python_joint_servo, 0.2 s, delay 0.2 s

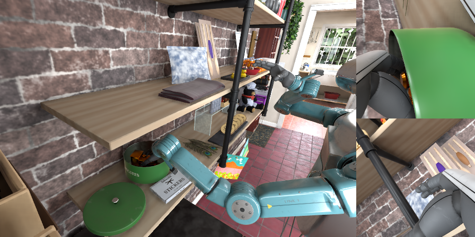R joints 87 31 -45 143 16 -78 135, 395 -21 432, 41 91 8, 81 -40 42, 96, tips 15 -12 123, 21 106 124, 4 106 125. L joints 61 22 -5 61 -135 67 93, 718 351 51, 65 29 -71, -41 91 0, 51, tips 17 -14 125, 22 -80 126, 5 -80 126. Torso joints 348. Camera 232 778 524, 55 -73 -40, -79 -61 3
right.servo_j([1.514, 0.541, -0.784, 2.502, 0.273, -1.370, 2.355])
right.gripper.move(0.096)
right.move_thumb(0.015, -0.012, 0.123)
right.move_index(0.021, 0.106, 0.124)
right.move_middle(0.004, 0.106, 0.125)
left.servo_j([1.066, 0.390, -0.089, 1.070, -2.354, 1.175, 1.616])
left.gripper.move(0.051)
left.move_thumb(0.017, -0.014, 0.125)
left.move_index(0.022, -0.080, 0.126)
left.move_middle(0.005, -0.080, 0.126)
torso.move(0.348)

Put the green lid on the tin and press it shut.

left.servo_j([1.065, 0.390, -0.090, 1.066, -2.355, 1.173, 1.614])
left.gripper.move(0.065)
left.move_thumb(0.016, -0.007, 0.125)
left.move_index(0.021, -0.086, 0.126)
left.move_middle(0.004, -0.086, 0.126)
